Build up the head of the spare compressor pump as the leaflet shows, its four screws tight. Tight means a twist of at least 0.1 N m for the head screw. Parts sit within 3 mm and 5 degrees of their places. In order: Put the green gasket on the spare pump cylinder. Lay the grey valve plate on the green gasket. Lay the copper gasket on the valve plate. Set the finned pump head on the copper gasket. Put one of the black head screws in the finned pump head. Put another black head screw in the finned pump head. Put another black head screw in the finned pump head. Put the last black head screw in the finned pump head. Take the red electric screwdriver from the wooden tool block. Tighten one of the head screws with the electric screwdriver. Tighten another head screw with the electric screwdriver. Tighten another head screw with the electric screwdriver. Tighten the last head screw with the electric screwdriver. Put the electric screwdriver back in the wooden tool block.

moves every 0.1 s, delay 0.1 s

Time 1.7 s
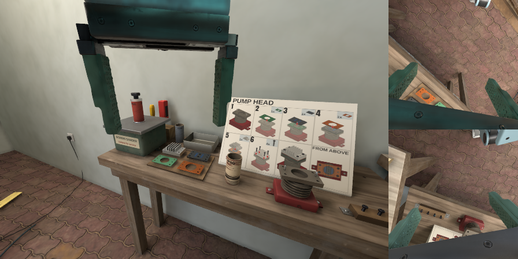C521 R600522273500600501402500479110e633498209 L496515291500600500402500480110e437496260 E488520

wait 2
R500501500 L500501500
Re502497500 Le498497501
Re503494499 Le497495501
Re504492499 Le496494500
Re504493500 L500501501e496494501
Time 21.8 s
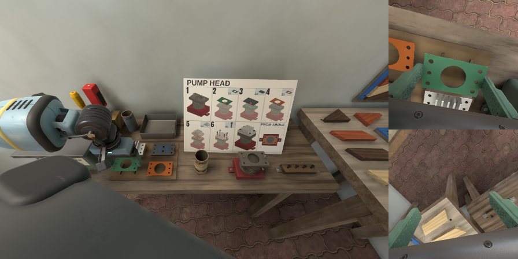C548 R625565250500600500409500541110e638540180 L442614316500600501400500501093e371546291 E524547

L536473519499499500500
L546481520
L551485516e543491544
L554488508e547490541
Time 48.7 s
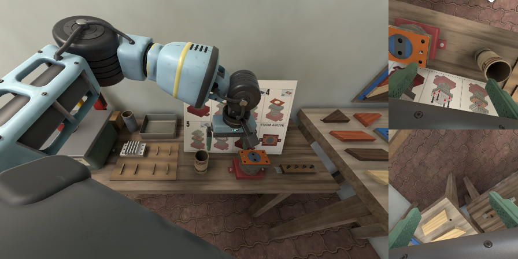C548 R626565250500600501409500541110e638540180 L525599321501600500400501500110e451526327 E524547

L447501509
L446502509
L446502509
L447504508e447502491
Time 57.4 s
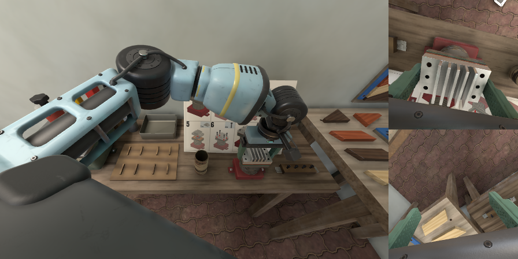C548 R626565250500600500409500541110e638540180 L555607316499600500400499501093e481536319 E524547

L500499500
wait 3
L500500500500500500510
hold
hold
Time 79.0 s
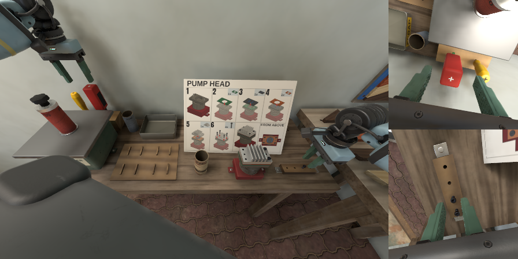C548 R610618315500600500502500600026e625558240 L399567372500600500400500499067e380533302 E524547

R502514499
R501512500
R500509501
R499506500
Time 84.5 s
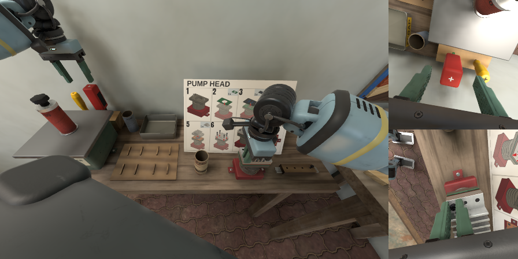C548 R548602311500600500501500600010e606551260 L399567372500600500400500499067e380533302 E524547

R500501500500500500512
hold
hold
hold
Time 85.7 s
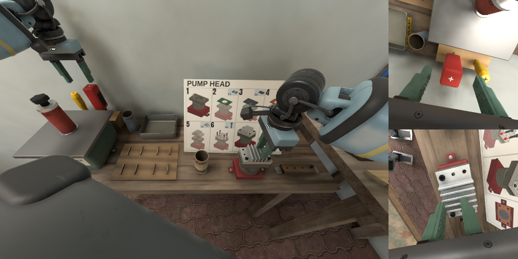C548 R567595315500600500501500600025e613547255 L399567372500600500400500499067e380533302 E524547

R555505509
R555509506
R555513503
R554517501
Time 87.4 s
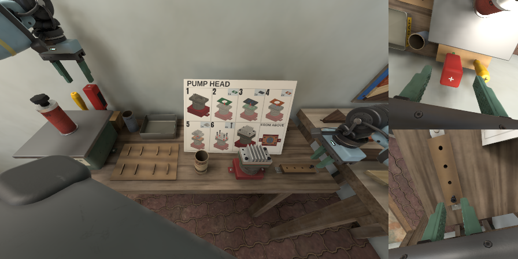C548 R617618315500600500501500600025e625557239 L399567372500600500400500499067e380533302 E524547

R502514500
R502514500501500500497
R501513500
R500509500
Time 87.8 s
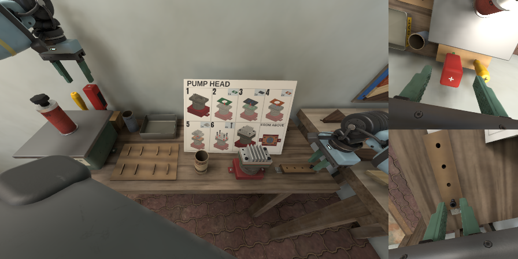C548 R618624315500600500501500600022e625559239 L399567372500600500400500499067e380533302 E524547

R500505500
hold
hold
R500500500500500500478
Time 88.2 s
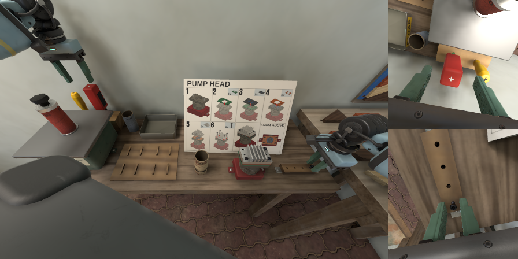C548 R618625315500600500501500600022e625560239 L399567372500600500400500499067e380533302 E524547

hold
hold
hold
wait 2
R500491500
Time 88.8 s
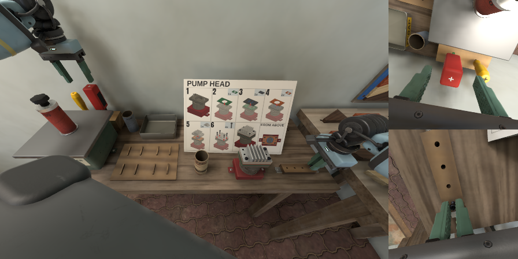C548 R618625315500600500501500600010e625560239 L399567372500600500400500499067e380533302 E524547

R499482500
R497471500
R493465500e503481501
R482463501
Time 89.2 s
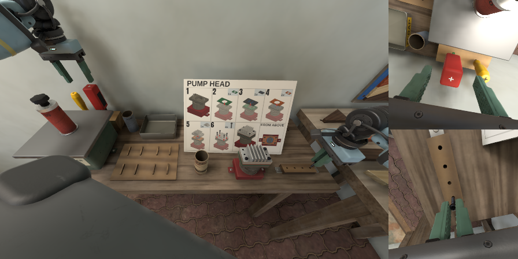C548 R617614315500600501501499600010e626555238 L399567372500600500400500499067e380533302 E524547

R469467502
R459473503
R454477503
R453478504
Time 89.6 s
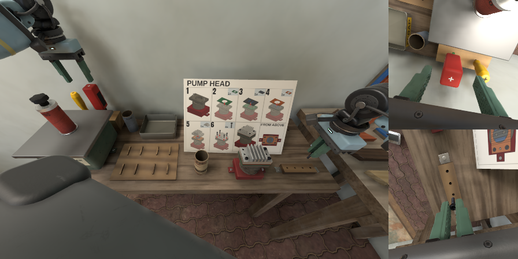C548 R601601316500600501501499600010e624549242 L399567372500600500400500499067e380533301 E524547

R453479504
R453479503499501501500
R452481503
R451484504
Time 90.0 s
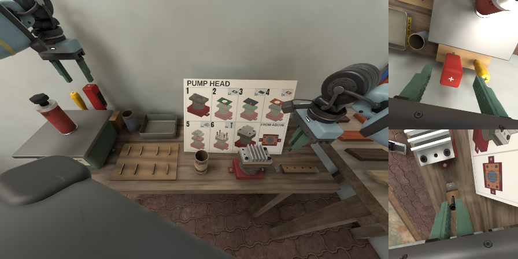C548 R578591319500600500502500600010e617546251 L399567372500600500400500499067e380533301 E524547

R450488504
R449493503
R450497503
R456500503
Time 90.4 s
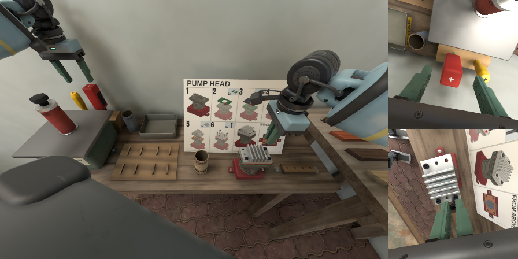C548 R559588320500600500502500600010e606544260 L399567372500600500400500499067e380533301 E524547

R465502503
R478506502
R489510501
R496508500
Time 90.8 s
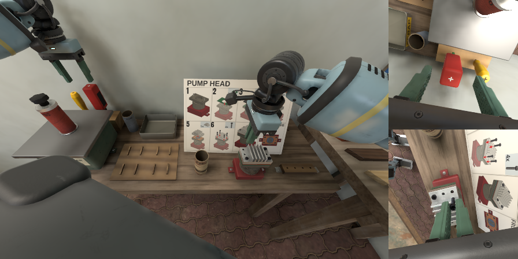C548 R548591321500600500502500600010e600545264 L399567372500600500400500499067e380533301 E524547

hold
hold
hold
R500501500
R500503500
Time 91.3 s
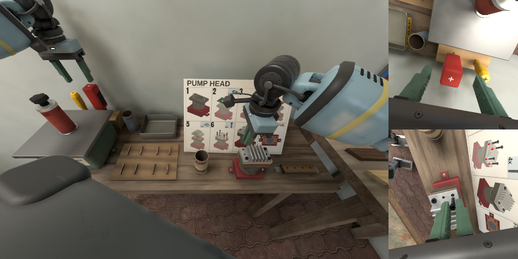C548 R548592321500600500502500600010e600545264 L399567372500600500400500499067e380533301 E524547

R500505500
R500506499
R501506499
R501505500
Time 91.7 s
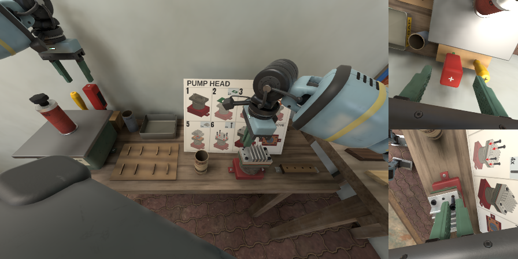C548 R548594321500600500502500600010e600547264 L399567372500600500400500499067e380533301 E524547

R500505500
R500506500
R500506500
R500505500
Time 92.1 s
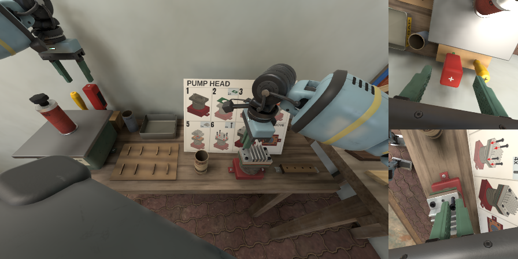C548 R548596321500600500502500600010e600548264 L399567372500600500400500499067e380533301 E524547

R500505500
R500505500
R500506500
R500505500
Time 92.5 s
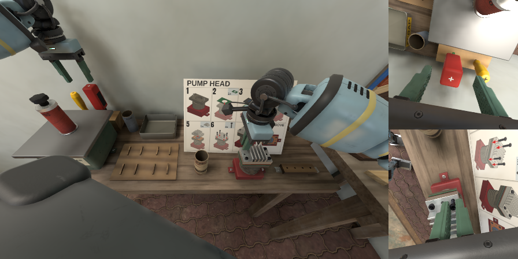C548 R548599321500600500502500600010e600549264 L399567372500600500400500499067e380533301 E524547

R500505500
R500505500
R500506500
R500506500
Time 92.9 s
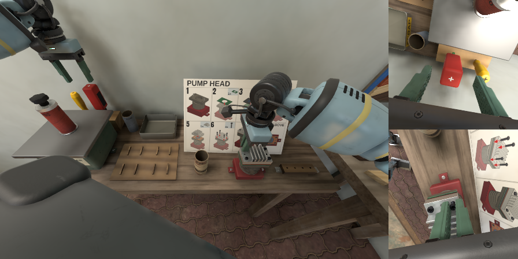C548 R548601321500600500502500600010e600550264 L399567372500600500400500499067e380533301 E524547

R500504500
hold
hold
R500500501500500500512
hold
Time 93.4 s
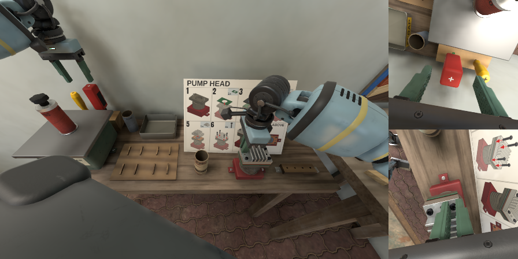C548 R548602321500600500502500600015e600551264 L399567372500600500400500499067e380533302 E524547

hold
hold
R500498500
R500491499
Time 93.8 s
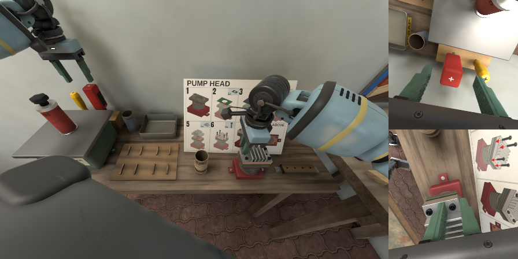C548 R548602321500600500502500600022e600551264 L399567372500600500400500499067e380533301 E524547

R500481499
R502470499
R507463498
R520471495
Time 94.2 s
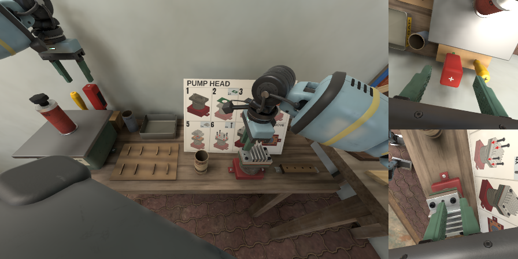C548 R549590320500600500502500600022e601545264 L399567372500600500400500499067e380533301 E524547

R533482491e523489484
R544490488e530493477
R552492486
R554495485
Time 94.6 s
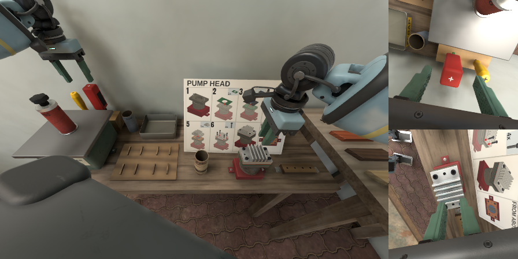C548 R563585316500600500502500600022e613542255 L399567372500600500400500499067e380533301 E524547

R554495484 L500501501500500501497
R554494485 L499506505
R554494485 L499513509500501500500
R554494486 L499521512500502500500
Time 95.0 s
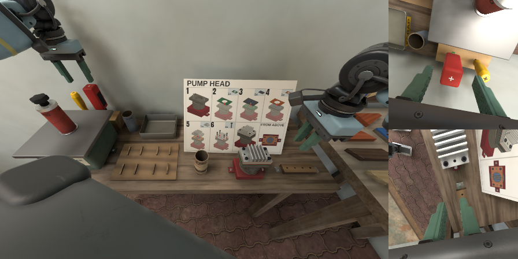C548 R590582309499600500502500600022e625542241 L399570374500600500400500500064e381534303 E524547

R554494486 L499526511500502500494
R554494486 L500530507
R553494485 L500533503500501500495
R552494485e511495476 L500535501
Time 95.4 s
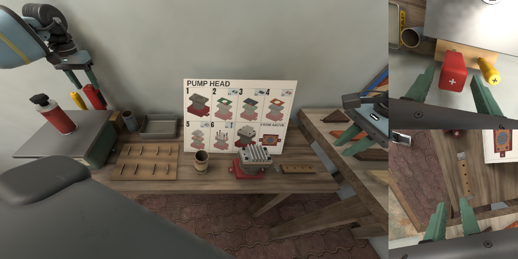C548 R610580303499600500502500600022e632542229 L399580377500600500400500502054e382537304 E524547

R547495487 L500533500
R536496491 L500526500
R523499494 L499519500
R511498497 L500509500
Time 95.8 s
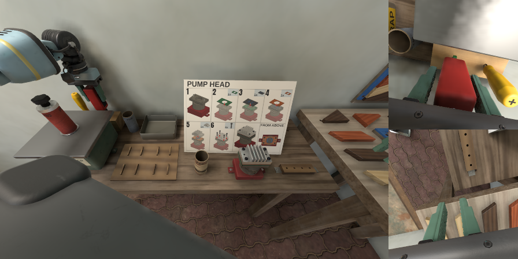C548 R629579298499600500502500600022e634541223 L399594378500600499400500502053e381540304 E524547

R504499499 L500503500
hold
L500500500501500500460
L500500500500500500460
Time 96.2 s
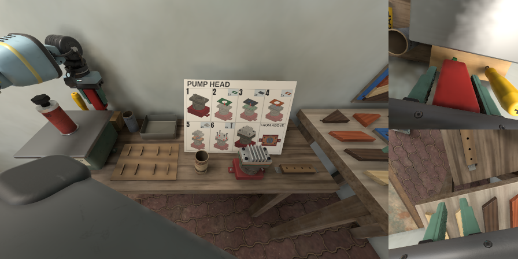C548 R630578297499600500502500600022e634541222 L399595378500600500400500502053e381540303 E524547

L500500500500500500460
L500500500500500500460
L500500500500500500490
L500500500500500500490
L500500500500500500490
hold
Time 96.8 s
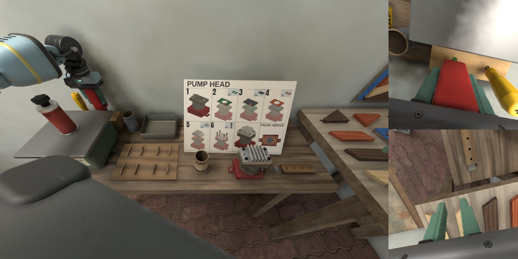C548 R630578297500600500502500600022e634541222 L399595378500600500400500502042e381540303 E524547

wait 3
L500490500
L500479500
L500465500
L501456500
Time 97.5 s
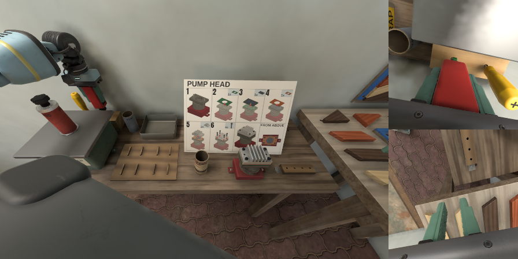C548 R630578297500600500502500600022e634541222 L399590377500600500400500502042e381539303 E524547

L502450499e506484503
L504450497e506481502
L514453493
L525457489
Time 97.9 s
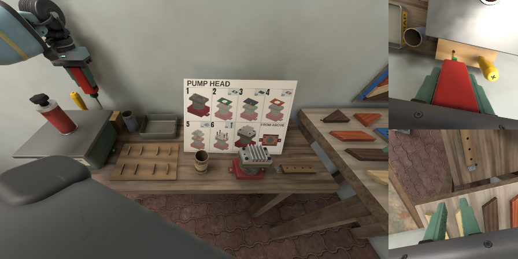C548 R630578297500600500502500600022e634541222 L401566376500600500400500502042e384531304 E524547

L535465484
L541472481
L546478479
L549483479
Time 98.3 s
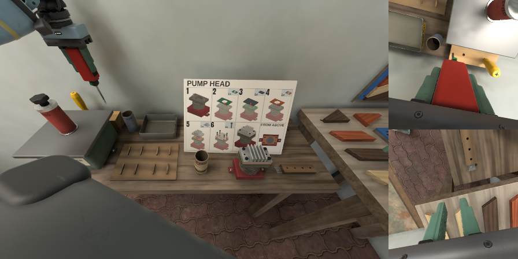C548 R630578297500600500502500600022e634541222 L418554368499600500400499502042e386527305 E524547

L551490479
L552496480e510492506
L553500480e513491508
L552502480e515491509
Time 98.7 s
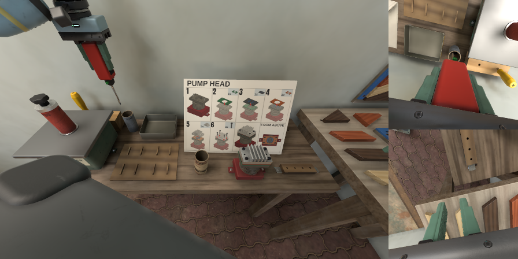C548 R630578297500600500502500600022e634541222 L440551360499600500400499502042e391524309 E524547

L552503480e518492511
L552502481e521491512
L553502480500500499500e524491513
L553503480e527490513
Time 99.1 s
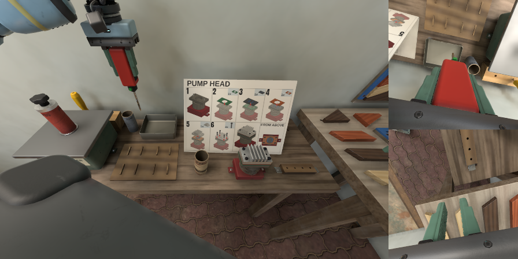C548 R630578297500600500502500600022e634541222 L459553352499600500400499502042e400520314 E524547

L552503480e529489512
L552502480e533489512
L552502480e534490511
L552502480e538489510
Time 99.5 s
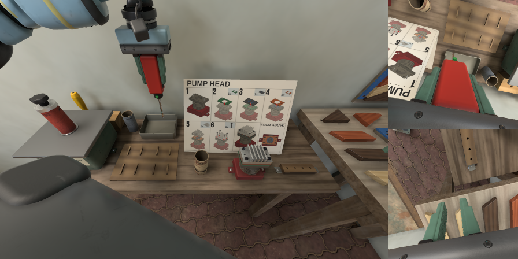C548 R630578297500600500502500600022e634541222 L481554343499600500400499502042e414515319 E524547

L552502481e540491509
L551503481e542492507
L551503481e543493505
L552502481e545494503
